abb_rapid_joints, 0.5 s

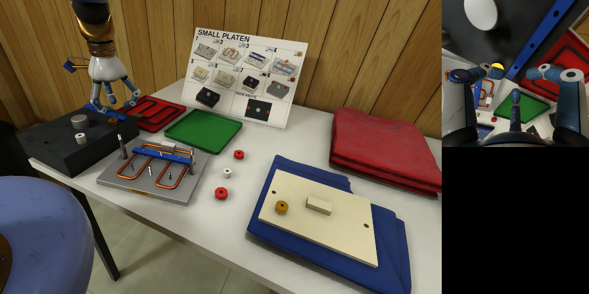R joints -14 45 18 91 -19 46 39, 522 233 101, 2 0 -100, 100 2 2, 40, tips 0 -28 132, 24 14 132, -24 14 133. Torso joints 578. Camera 109 -271 416, 74 30 -60, 42 -90 7
MoveAbsJ [-14.3,45.3,18.2,91.3,-18.8,45.7,39.4], vmax, fine, tool0;
g_MoveTo 39.7;
Set_thumb [0.0,-28.0,132.4];
Set_index [24.0,13.8,132.2];
Set_middle [-24.0,14.3,132.6];
Set_torso [578.1];

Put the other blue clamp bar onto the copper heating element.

MoveAbsJ [-20.3,51.2,17.5,80.2,-17.6,50.5,43.9], vmax, fine, tool0;
g_MoveTo 40.0;
Set_thumb [0.0,-28.4,132.4];
Set_index [24.1,13.8,132.2];
Set_middle [-24.1,14.4,132.5];
